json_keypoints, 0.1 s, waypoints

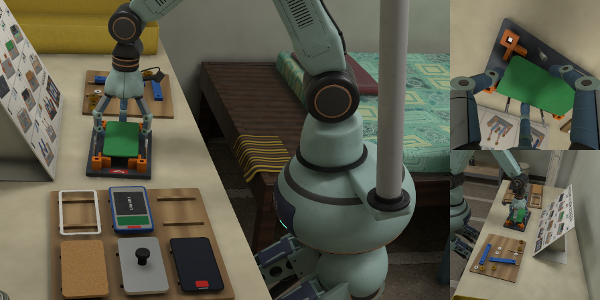R 408 -109 50, 1 1 -100, 15 99 1, 82, tips 0 -46 146, 45 25 147, -43 25 147. Base. Camera 607 1414 837, -25 -85 -47, -97 23 11
{"arm": {"points": [407.0, -110.0, 169.8, 400.4, -159.3, 49.3, 415.5, -58.6, 50.3], "thumb": [0.0, -45.7, 146.2], "index": [44.8, 25.4, 146.5], "middle": [-42.8, 25.0, 146.8]}, "base": [0.0, 0.0, 0.000]}

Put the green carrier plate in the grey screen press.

{"arm": {"points": [407.2, -114.2, 151.2, 401.8, -153.8, 30.0, 415.5, -68.1, 32.5], "thumb": [0.0, -41.8, 145.8], "index": [35.0, 22.0, 145.6], "middle": [-34.0, 22.3, 145.9]}, "base": [-0.2, 0.1, 0.000]}
